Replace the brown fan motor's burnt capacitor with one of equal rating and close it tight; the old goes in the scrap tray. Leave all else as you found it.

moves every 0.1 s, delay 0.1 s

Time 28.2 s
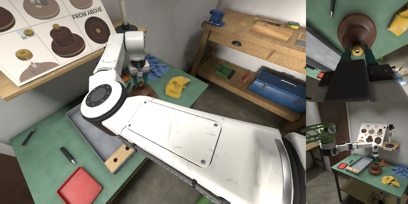C553 R483621364500600500597500524043e478556282 E460553

R500500500500552500500e499494501
R500500499500552500500
R500500500500553500500
R501500500500553500500e499495502
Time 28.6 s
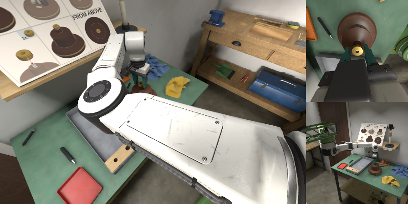C553 R483621364500600500587500450043e477554282 E460553

R501499500500553500500
R500499499500552500500
R500500500500552500500e499496500
R500500500500553500500
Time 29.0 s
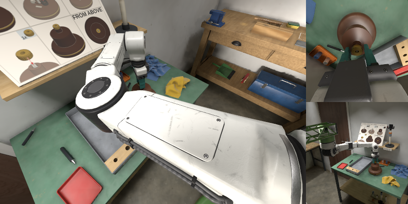C553 R484621364500600500528500404043e477552283 E460553

R500499500500553500500
R500499500500549500472e499495500
R500499500501530500500
R500499500501506500500
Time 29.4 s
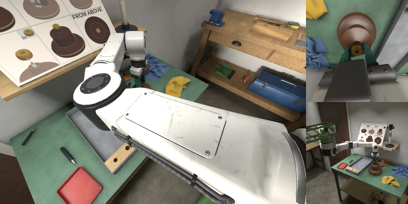C553 R483621364500600500459500409043e477550283 E460553

R500500499500478500500
R500500500500458500500
R500500499500449500500e501503501
R500500500500447500500
